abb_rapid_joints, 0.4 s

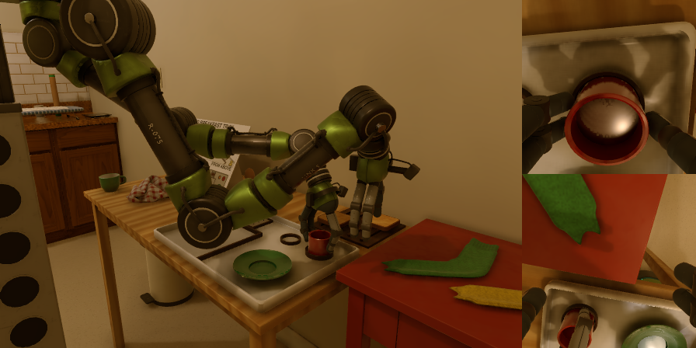R joints 44 18 113 36 -106 135, 463 -502 912, 0 0 -100, -95 -33 0, 107, tips 0 -62 146, 12 62 147, -12 61 147. L joints -51 49 40 31 -63 125, 485 -353 805, 1 2 -100, -14 -99 -2, 56, tips 0 36 145, 12 -37 146, -12 -36 146. Torso joints 548. Base. Camera -132 -887 1201, 61 75 -27, 77 -63 -2
T_ROB_R: MoveAbsJ [43.8,17.8,112.8,36.3,-105.9,135.2], vmax, fine, tool0;
T_ROB_R: g_MoveTo 106.7;
T_ROB_R: Set_thumb [0.0,-62.3,145.7];
T_ROB_R: Set_index [11.5,61.6,147.1];
T_ROB_R: Set_middle [-11.5,61.3,146.7];
T_ROB_L: MoveAbsJ [-51.0,49.5,39.6,30.5,-63.4,125.0], vmax, fine, tool0;
T_ROB_L: g_MoveTo 55.6;
T_ROB_L: Set_thumb [0.0,36.1,145.0];
T_ROB_L: Set_index [11.5,-36.9,146.4];
T_ROB_L: Set_middle [-11.5,-36.2,146.4];
Set_torso [547.6];
Set_base [0.0,0.0,0.0];

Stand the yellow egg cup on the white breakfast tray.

T_ROB_R: MoveAbsJ [43.9,17.9,112.6,36.3,-106.0,135.1], vmax, fine, tool0;
T_ROB_R: g_MoveTo 107.0;
T_ROB_R: Set_thumb [0.0,-62.6,145.7];
T_ROB_R: Set_index [11.5,62.0,147.0];
T_ROB_R: Set_middle [-11.5,61.2,146.6];
T_ROB_L: MoveAbsJ [-51.0,48.3,45.6,29.1,-67.6,127.9], vmax, fine, tool0;
T_ROB_L: g_MoveTo 76.7;
T_ROB_L: Set_thumb [0.0,47.6,145.0];
T_ROB_L: Set_index [11.5,-46.5,146.4];
T_ROB_L: Set_middle [-11.5,-46.9,146.4];
